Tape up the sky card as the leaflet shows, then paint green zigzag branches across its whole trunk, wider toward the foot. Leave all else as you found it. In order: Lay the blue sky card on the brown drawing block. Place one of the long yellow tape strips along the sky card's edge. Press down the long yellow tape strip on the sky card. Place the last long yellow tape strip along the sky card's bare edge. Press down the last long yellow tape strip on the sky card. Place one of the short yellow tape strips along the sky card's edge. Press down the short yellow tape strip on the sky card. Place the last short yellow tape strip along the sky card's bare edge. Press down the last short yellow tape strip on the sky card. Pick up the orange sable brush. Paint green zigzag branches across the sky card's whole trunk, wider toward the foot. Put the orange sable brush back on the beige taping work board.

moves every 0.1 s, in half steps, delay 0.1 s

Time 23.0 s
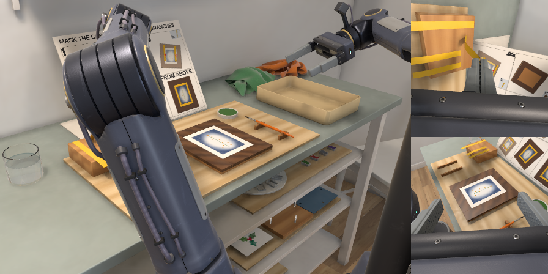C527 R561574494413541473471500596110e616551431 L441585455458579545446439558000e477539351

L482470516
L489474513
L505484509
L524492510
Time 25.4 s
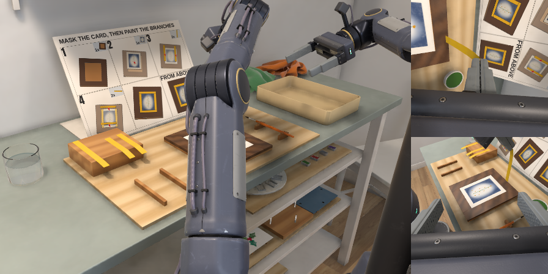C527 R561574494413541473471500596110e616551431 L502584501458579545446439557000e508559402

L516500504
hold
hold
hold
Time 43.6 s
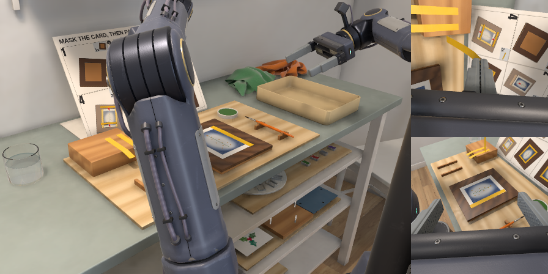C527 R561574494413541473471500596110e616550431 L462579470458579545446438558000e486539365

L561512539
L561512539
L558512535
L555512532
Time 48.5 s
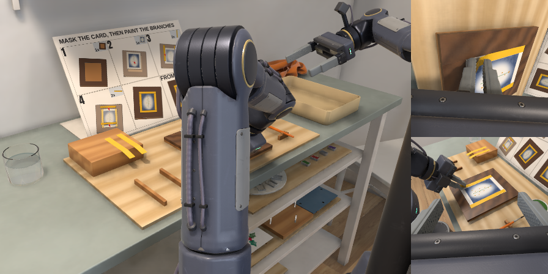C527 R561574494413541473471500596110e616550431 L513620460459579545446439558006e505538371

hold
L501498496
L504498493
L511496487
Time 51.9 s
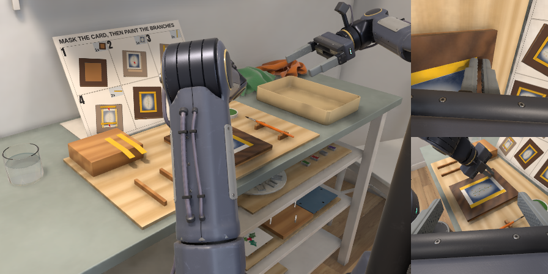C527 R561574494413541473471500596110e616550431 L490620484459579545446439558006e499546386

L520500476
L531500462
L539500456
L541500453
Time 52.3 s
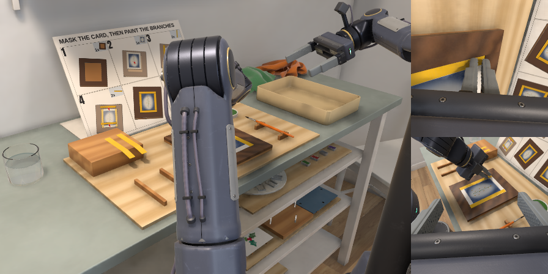C527 R561574494413541473471500596110e616550431 L494620480458579545446439558006e500544383

L541500453
L541500453
L541500453
L541500453
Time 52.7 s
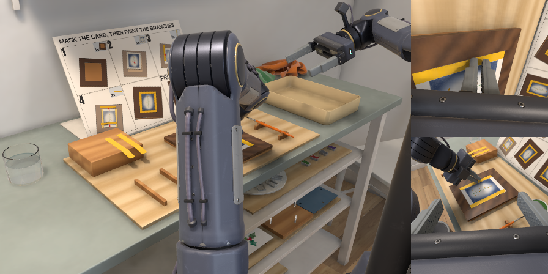C527 R561574494413541473471500596110e616550431 L502620471458579545446439558006e503541377

L541500453
L541500453
L531500462
L517500479
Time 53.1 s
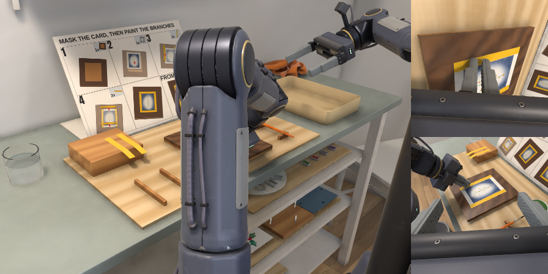C527 R561574494413541473471500596110e616550431 L509620464458579545446438558006e505539372

hold
hold
hold
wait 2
L498482494500500500524
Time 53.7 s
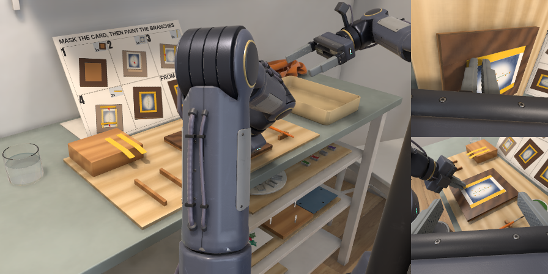C527 R561574494413541473471500596110e616550431 L513620460458579545446439558006e505538371

L493464491
L475442484
L453436480
L426450482
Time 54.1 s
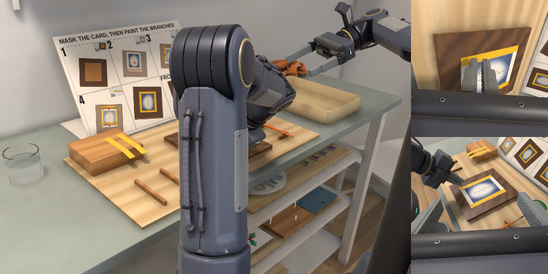C527 R562574494413541473471500596110e616550431 L511614459458579545446439558008e503537367

L408472485
L394484485502498501500
L396492484505498505500
L398506483514498513500
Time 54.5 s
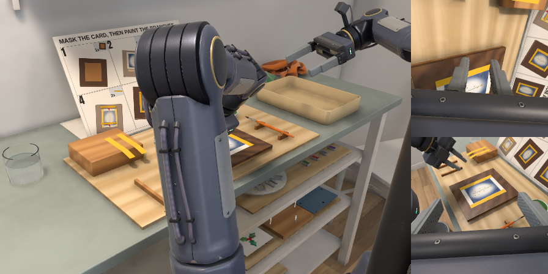C527 R561574494413541473471500596110e616551431 L494607456458579545446439558030e494535359

L405522481521500521500
L422534481526500526500
L441536484528500525500
L463532488524500520500
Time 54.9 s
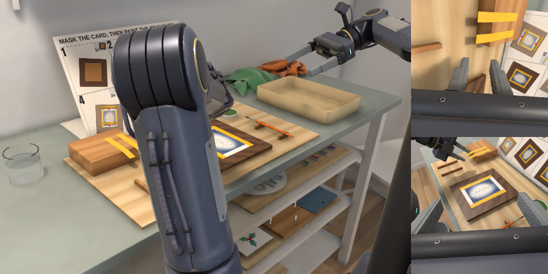C527 R561574494413541473471500596110e616551431 L474610452449567554454426549030e489535352

L476522490516500514500
L488510495509500508500
hold
L499500498
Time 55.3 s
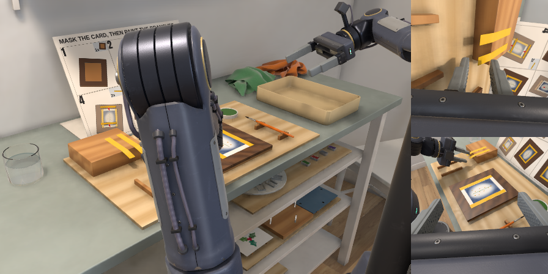C527 R561574494413541473471500596110e616551431 L468615451442554562463416539030e491535354

hold
hold
L492498509
L486498516501502502500
L482500518
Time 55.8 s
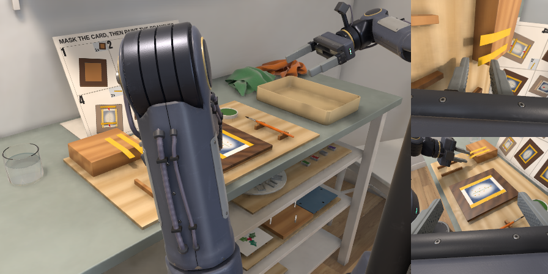C527 R561574494413541473471500596110e616550431 L468616451442553562463415539030e491535355

L485500515
L488500510
L493498506
hold
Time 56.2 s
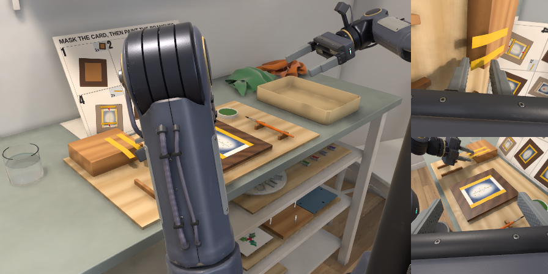C527 R561574494413541473471500596110e616550431 L465616455442553562464415539030e491536358

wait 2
L499500496500500500470
hold
L499498498
hold
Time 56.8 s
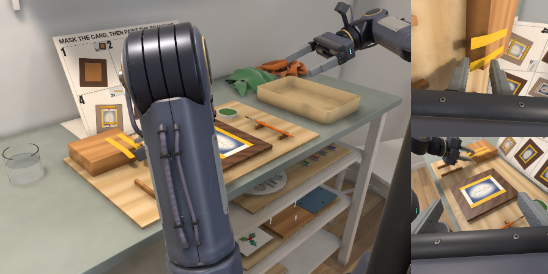C527 R561574494413541473471500596110e616550431 L464616455442553562464415539025e491536358

hold
L499500498
L498494499497500497500
L496484501491500492500
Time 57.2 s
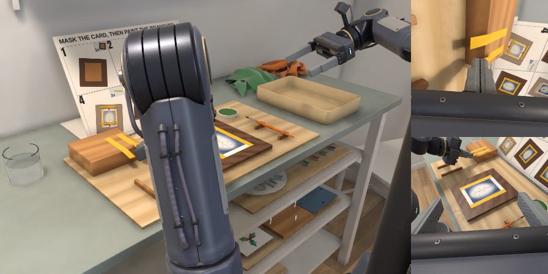C527 R561574494413541473471500596110e616550431 L464616455442553562464415539000e491536358

L490466507483498484500
L486452510475498478500
L483438513471500473500
L485436515474502474500
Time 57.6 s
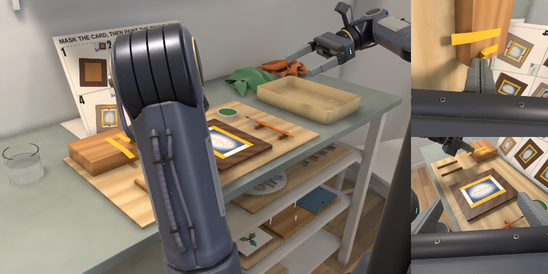C527 R561574494413541473471500596110e616550431 L462608457449567553454426549000e488536355

L489444512479502479500
L495468505
L497486503
L498492501
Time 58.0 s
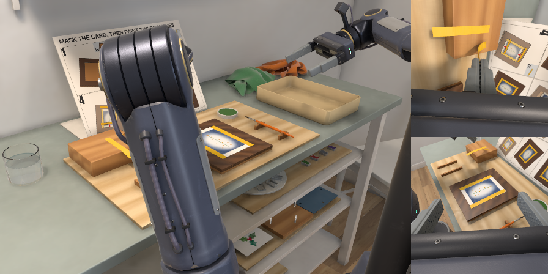C527 R561574494413541473471500596110e616550431 L460599459458579545446438558000e485537356

L496492501
L496492501500500500500
L496490501
L497488503
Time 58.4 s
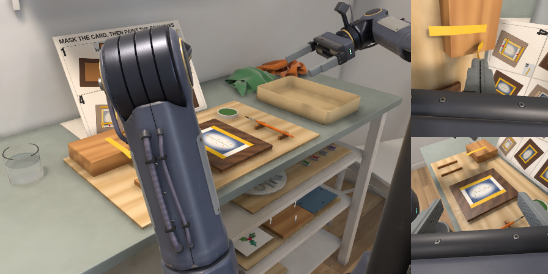C527 R561574494413541473471500596110e616550431 L460598460458579545446438558000e485537356

L493486504
L490484507
L487480512
L485478515
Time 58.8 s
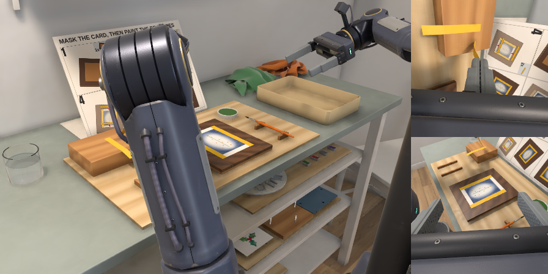C527 R561574494413541473471500596110e616550431 L458595462458579545446439558000e485537357

L484476515
L485474513
L487472512
L491474507
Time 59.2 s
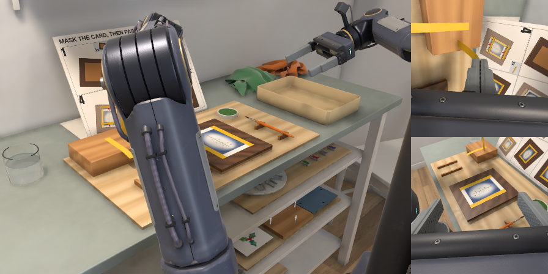C527 R561574494413541473471500596110e616550431 L455590465458579545446439558000e485538360

L498480509500504500500
L510490514500514500500
L523498523500522500500
L536500531500530500500
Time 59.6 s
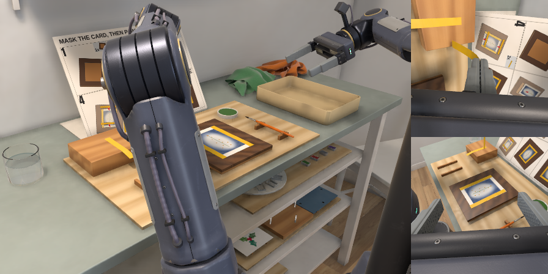C527 R561574494413541473471500596110e616550431 L456587468461579547450439561000e484538362

L549498540502536499500
L557498546502540499500
L564498548502540499500
L573498550500544500500
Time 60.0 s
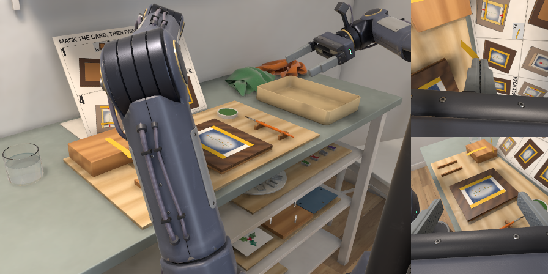C527 R561574494413541473471500596110e616550431 L466587477474579556467439572000e483539365

L574498549500546500500
L576502547502548499500
L577504545502550499500
L578506540502550499500
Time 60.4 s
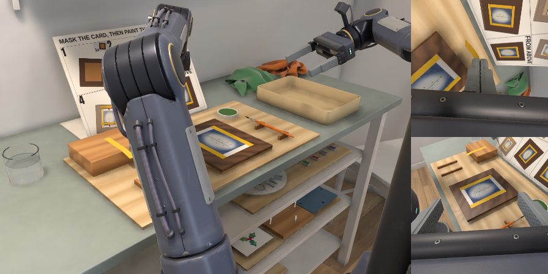C527 R561574494413541473471500596110e616550431 L481587488494579561492438578000e482543372

L574508535500550500500
L571510530500550500500
L565510525502550499500
L555510518502546499500
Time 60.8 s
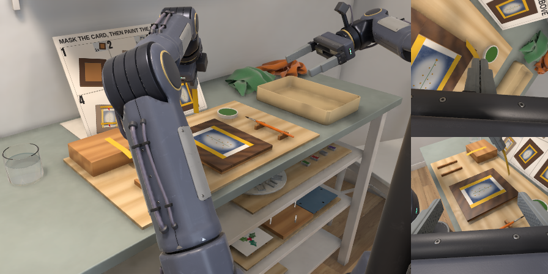C527 R561574494413541473471500596110e616550431 L497590495515579559520439577000e480548381

L549512513502546499500
L543512511500544500500
L534512511500542500500
L529508513500538500500
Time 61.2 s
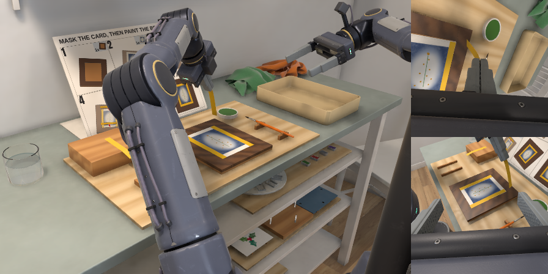C527 R561574494413541473471500596110e616550431 L506592498533579552543439566000e478555389

L525508514502534499500
L522504512502530499500
L515502510499522498500
hold
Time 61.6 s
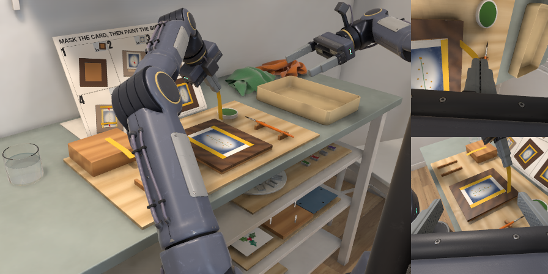C527 R561574494413541473471500596110e616550431 L511594501544579543557438554000e478562398

L502500499500502500500
hold
hold
L484516486
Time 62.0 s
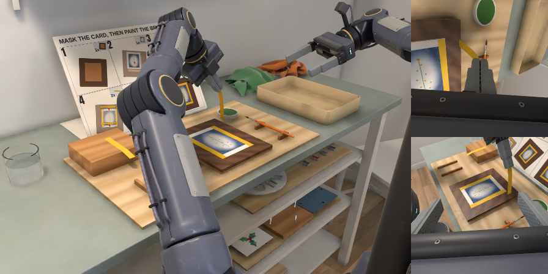C527 R561574494413541473471500596110e616550431 L512594502545579542558438553000e480565401

L470534473500498500500
L459536464
L463526465
L465522466
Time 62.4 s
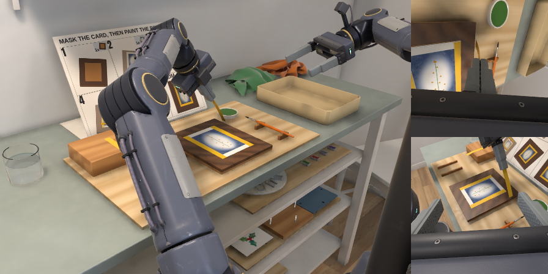C527 R561574494413541473471500596110e616550431 L506600497545579542558438554000e474562396

L468524468
L465528466
L468530468
L471532471
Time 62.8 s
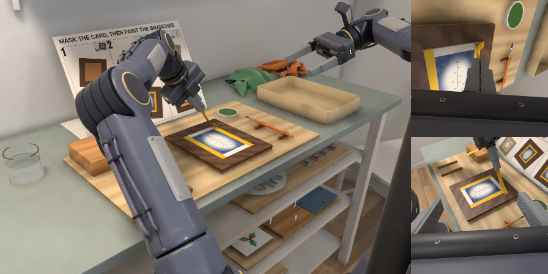C527 R561574494413541473471500596110e616550431 L499605491545579542558438554000e467560389

L473534472
L477538477
L480542481
L488534487
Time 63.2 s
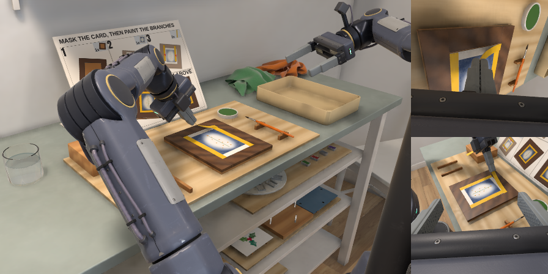C527 R561574494413541473471500596110e616550431 L494613486545579542558438554000e462560384

L496522493
L499516496
L499512498
L499510496
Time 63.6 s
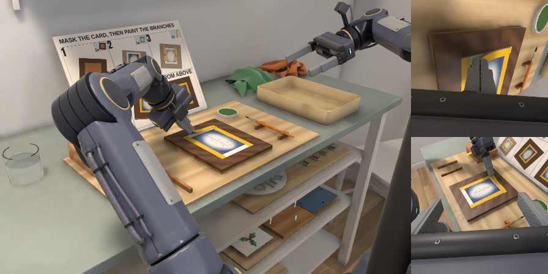C527 R561574494413541473471500596110e616550431 L493618485545579542558438554000e460561383

L499506496
hold
L499500498
hold
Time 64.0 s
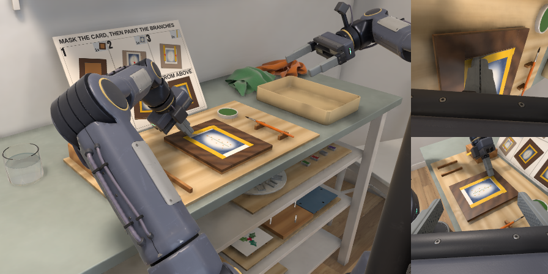C527 R561574494413541473471500596110e616550431 L493619485545579542558438554000e460561383

hold
hold
L499498498500500500514
L499498498500500500508
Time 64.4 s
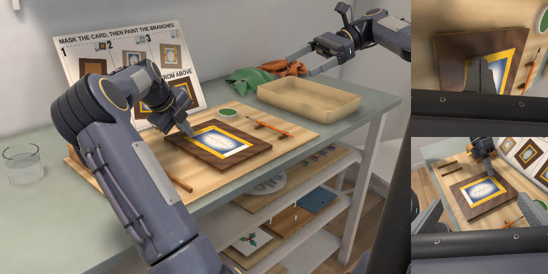C527 R561574494413541473471500596110e616550431 L493620485545579542558438554000e460561383

hold
hold
hold
hold
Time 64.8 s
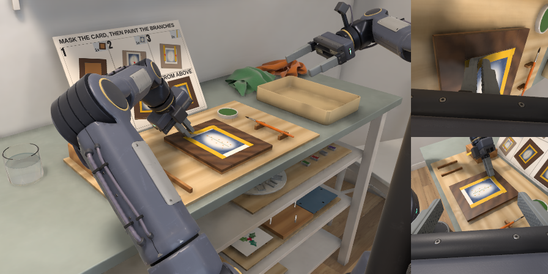C527 R561574494413541473471500596110e616550431 L493619485545579542558439554006e460561383

L497498497
L493498491
L488496487
L484494482
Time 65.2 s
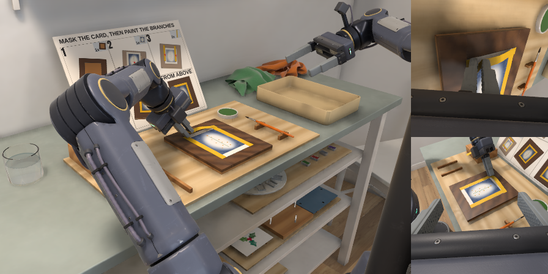C527 R561574494413541473471500596110e616550431 L492619484545579542558439554006e460561383

L482492480
L482492480
L482488482
L490482488
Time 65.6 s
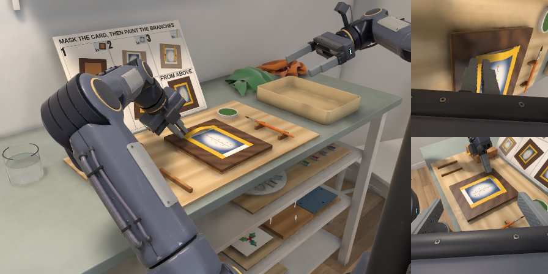C527 R561574494413541473471500596110e616550431 L488618481545579542558439554006e458560379

L502478499
L516474514
L536478531
L558484550
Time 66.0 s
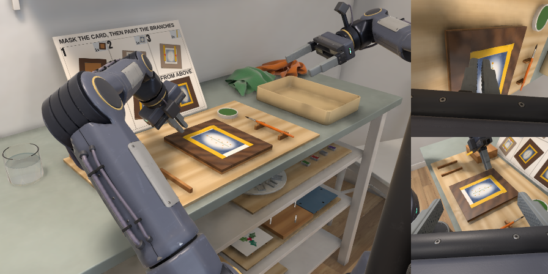C527 R561574494413541473471500596110e616550431 L490614482545579542558439554006e459559379

L569494561
L573500565
L564508557
L555516549
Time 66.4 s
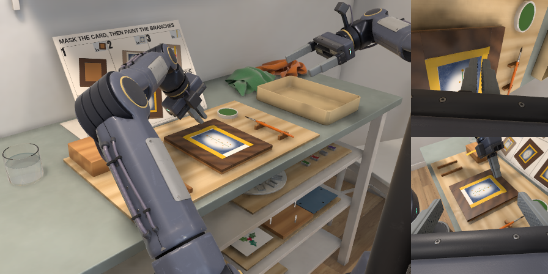C527 R561574494413541473471500596110e616550431 L503613495545579541558439554006e466563391

L539522535
L523524521
L510520507
L502514501
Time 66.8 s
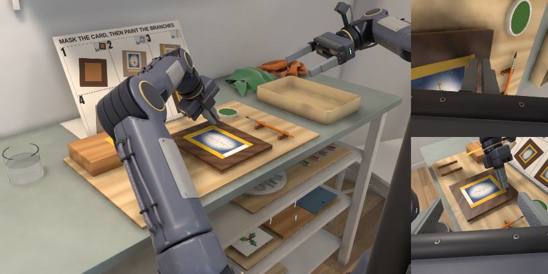C527 R561574494413541473471500596110e616550431 L510618501545579542558439554006e472567399

L499506498
hold
hold
hold
L499500498
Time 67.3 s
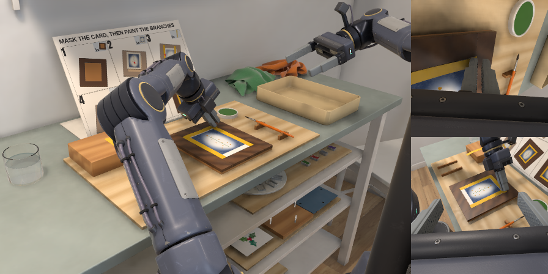C527 R561574494413541473471500596110e616550431 L511619502545579542558439554006e472568399

hold
hold
L499500498
L496500493
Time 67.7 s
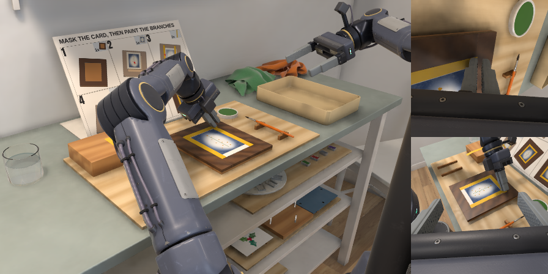C527 R561574494413541473471500596110e616550431 L511620502545579542558439554006e472568400

L488500487
L477500479
L468500469
L462500463
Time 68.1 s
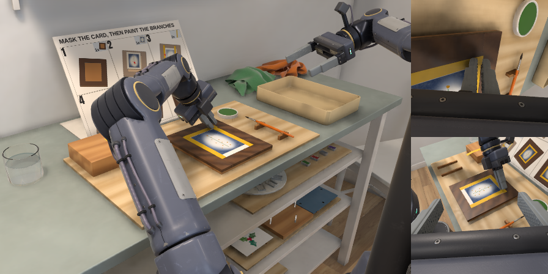C527 R561574494413541473471500596110e616550431 L508620499545579542558438554006e470567398

L459500460
L460500462500500500500
L460500462
L460500462
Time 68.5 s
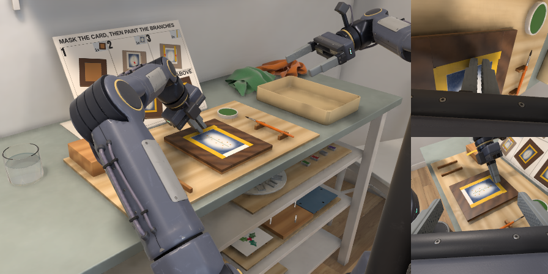C527 R561574494413541473471500596110e616550431 L500620492545579542557438554006e464564390

L457500460
L466500468
L480500483
hold
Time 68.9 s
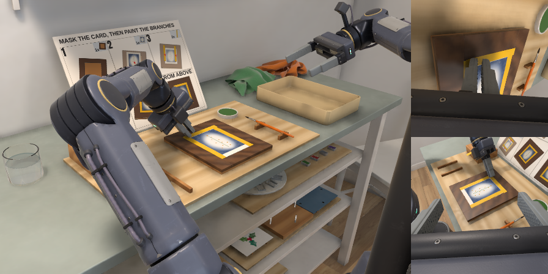C527 R561574494413541473471500596110e616550431 L493620485545579542557438554005e459562383

L499500498
hold
L497488497500500500525
L493472491
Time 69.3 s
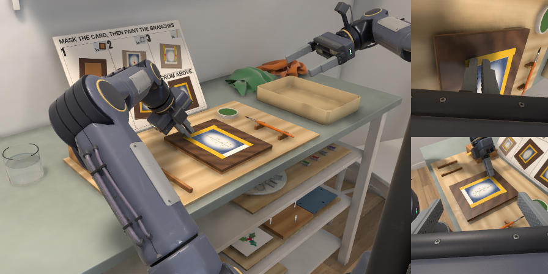C527 R561574494413541473471500596110e616550431 L493620485545579542557438554006e459562383

L487452483500490500500
L481438468500474500500
L476446459500456500500
L476468453500442500500
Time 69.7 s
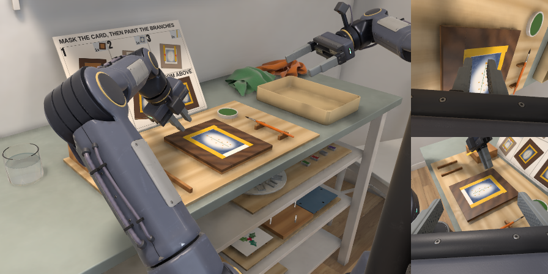C527 R561574494413541473471500596110e616550431 L489610481540579547550438560028e460557377

L476488451500434500500
L475492449500432500500
L475492449500432500500
L474492447500432500500
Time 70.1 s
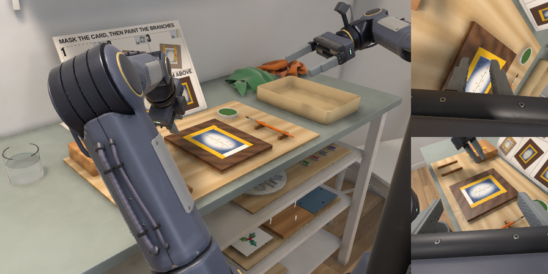C527 R561574494413541473471500596110e616550431 L485607471515579560518438576030e469544361

L474492445500430500500
L474492445500430500500
L476492445498430501500
L475492443498430501500
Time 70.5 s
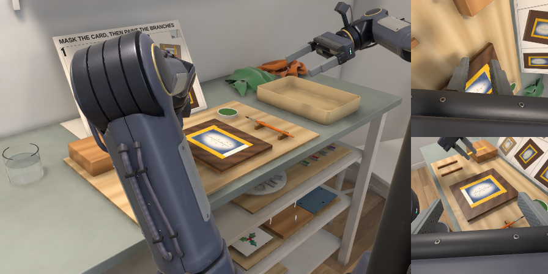C527 R561574494413541473471500596110e616551431 L479606460485578560481438576030e479538351

L466500441505432503500
L454514440515438510500
L443530448524452518500
L441540463530474527500
